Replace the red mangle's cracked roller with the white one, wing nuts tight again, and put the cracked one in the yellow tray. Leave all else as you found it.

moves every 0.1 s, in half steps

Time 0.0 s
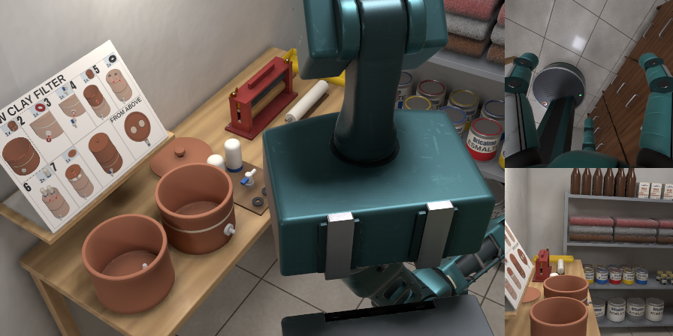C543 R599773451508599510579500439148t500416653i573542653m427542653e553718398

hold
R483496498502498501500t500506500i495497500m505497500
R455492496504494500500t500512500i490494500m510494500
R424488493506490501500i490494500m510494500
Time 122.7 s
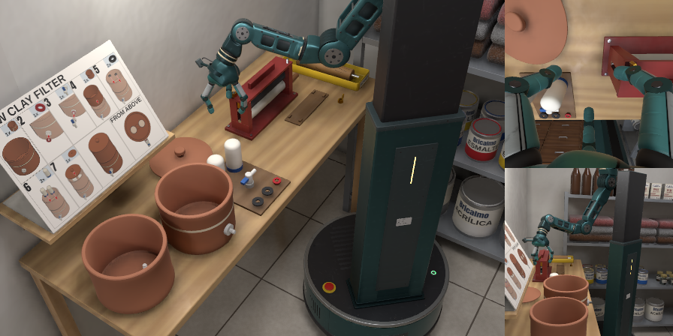C543 R466770617500600500591500542085t500448652i541524653m454526652e546725616

R504504543i501501500
R521502537i504502500
R536502526i506503500
R534500512i507504500
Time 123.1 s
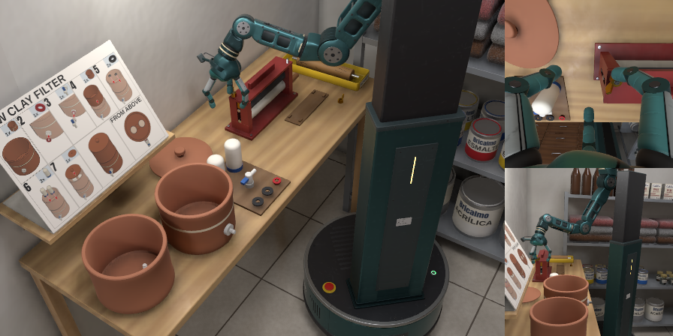C543 R468770624499600500590501543084t500448652i540523652m454526652e548726619

R530504499i507504500
R516500493i504502500
R505500496
R498500499
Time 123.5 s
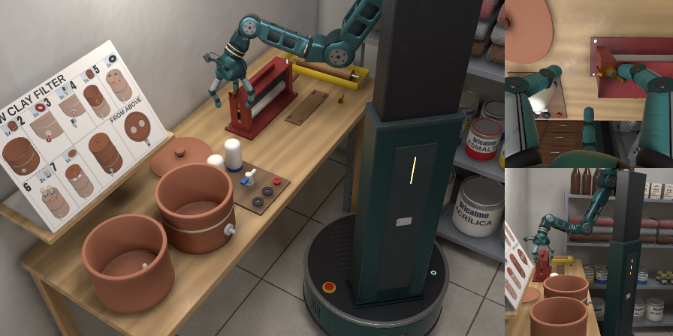C543 R472771624500600500591500543090t500448652i548528653m454526652e551728618

R497500501
Ri499499499
hold
Ri498499500
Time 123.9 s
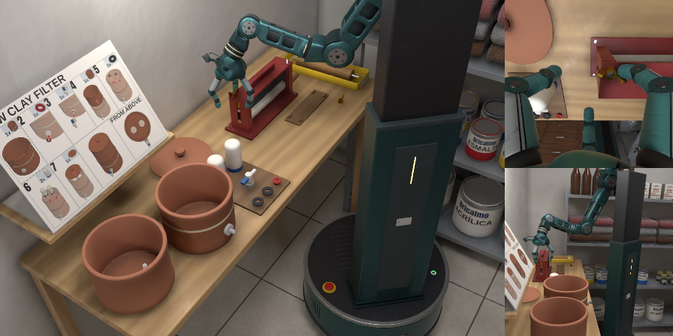C543 R472771624500600500591500542090t500448652i547527652m454526652e551727618

R504500497
R514500492i497499501
R521500482
R521500470i496498500
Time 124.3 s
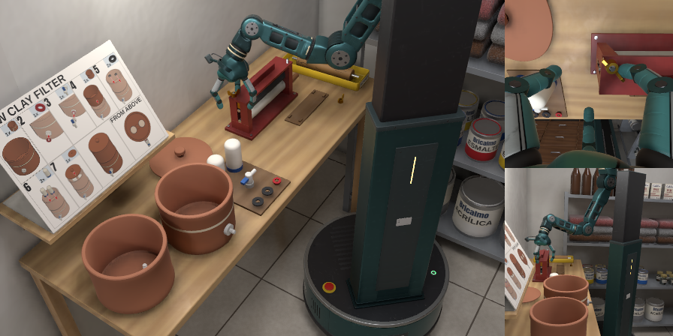C543 R474771622500600500591500542090t500448652i548528653m454526652e553728618

R510500462
R493500462i495497500
R478500470i494496500
R465502481i493496500
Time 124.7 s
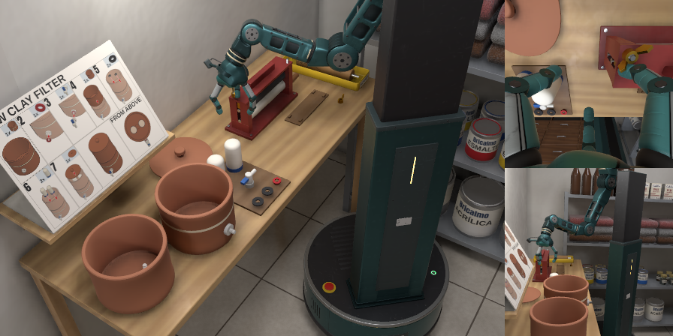C543 R472771615500600500591500542089t500448652i547527653m454526652e553728615

R461500497
R464500512i495497499
R472500526
R482502536
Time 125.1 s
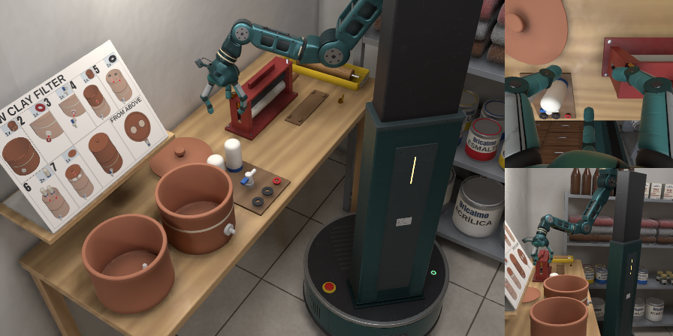C543 R466771617500600500591500542084t500448652i540523652m454526652e547725616

R498504540i502501500
R513504539i505503501
R527502531i507504501
R538502518i508504501
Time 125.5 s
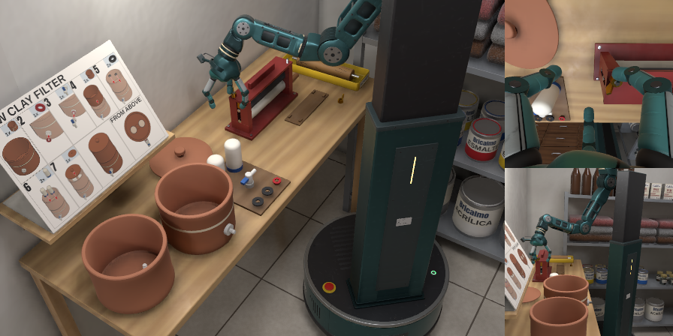C543 R468771624500600500591500542085t500448652i542524652m454526652e548726619

R537502504i507504501
R526502494i505503500
hold
R502500496
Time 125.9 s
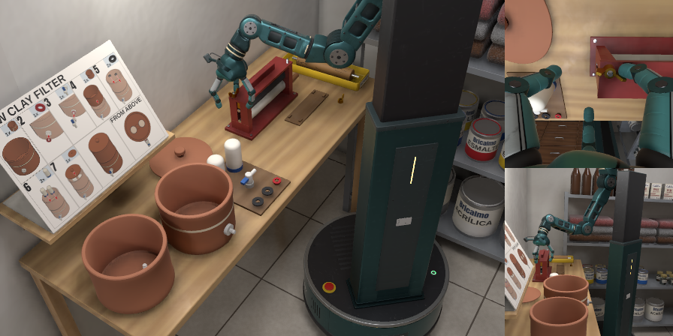C543 R472771624500600500591500542091t500448652i549528653m454526652e552728618

R498500499
Ri498499500
hold
Ri497498500
Ri496498500
R502500496
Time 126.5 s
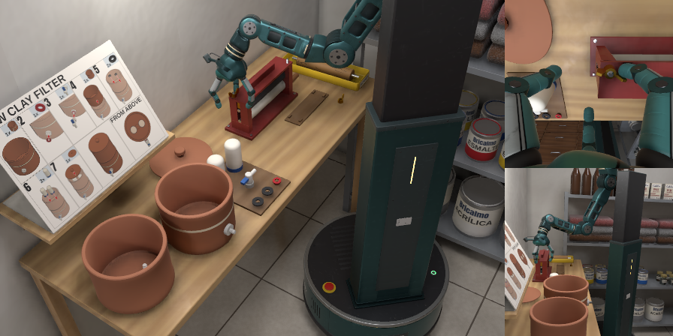C543 R472771624500600500591500542090t500448652i548528652m454526652e551728618

R506500494i495497500
R509500491
R510500490i494497500
R510500490
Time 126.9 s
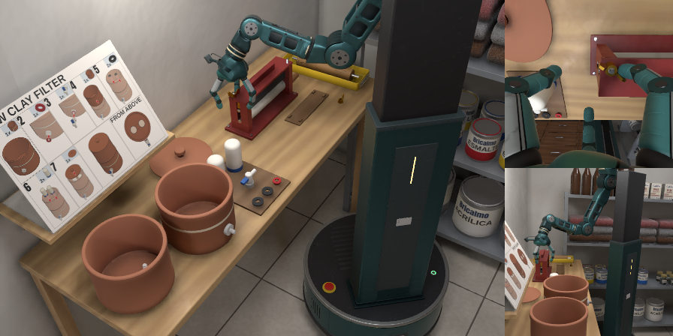C543 R473771623500600500591500542090t500448652i548528653m454526652e553728618

R509500489i493496500
R508500486
R508500486i492495499
R507500483
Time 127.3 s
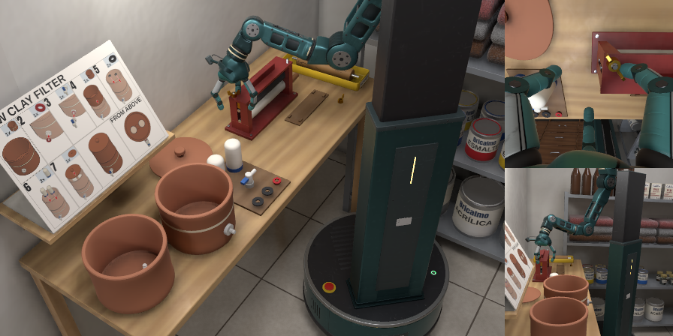C543 R474771621500600500590500543091t500448652i549529653m454526652e554729617

R505500482i490494499
R503500481i488493499
R502500480i486492499
R501500478i484491499
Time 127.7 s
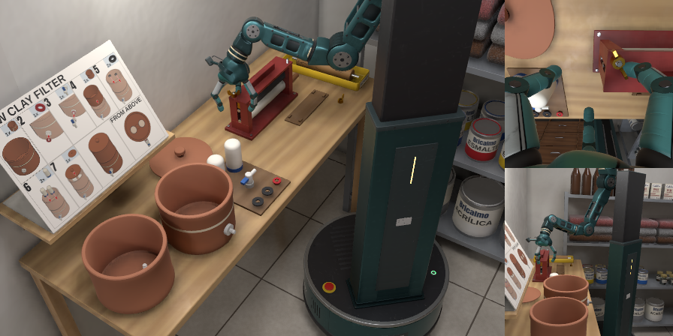C543 R474771620500600500590500543094t500448652i553531652m454526652e554729616

R498498478i481489499
R495498479i479488499
R494498478i476486499
R489498478i474485498
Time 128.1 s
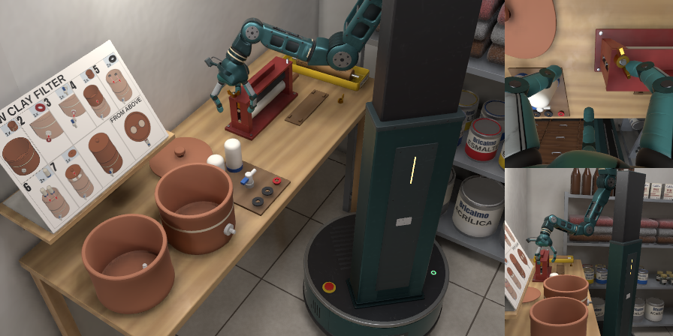C543 R474771619500600501591500542096t500448652i556532652m454526652e553729616

R486498476i472484498
R483498477i469482497
R480498478i467481497
R498500495500500500500i465480496
